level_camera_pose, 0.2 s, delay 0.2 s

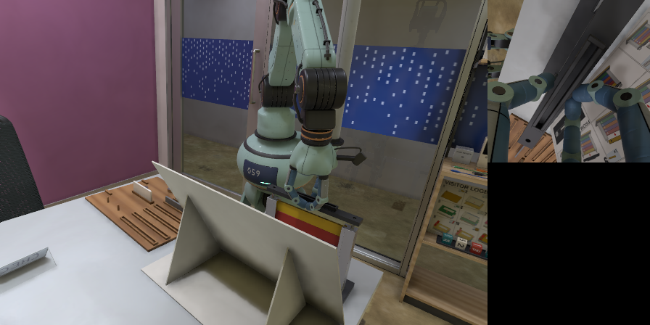R 165 295 578, 8 99 13, -62 15 -77, 15, tips 0 -24 147, 6 9 141, -7 9 141. Base. Camera 491, 2 34 94, 100 -7 0
R541574394508599513438515423015t500500500i500500500m500500500 B500500500

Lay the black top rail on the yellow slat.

R541575394508599513438515423000t500521491i491489493m509489493
